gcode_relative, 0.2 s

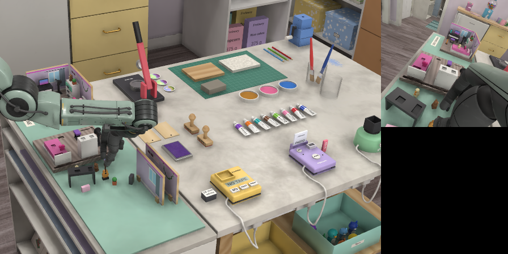R 566 32 851, -26 1 -97, -8 100 3, 7, tips 19 38 148, 21 75 151, 8 53 90, -13 48 79. Camera 251 -1519 1951, 30 79 -53, 95 -32 5

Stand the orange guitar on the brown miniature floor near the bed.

G91 G1 X-0.2 Y0.8 Z-22.8
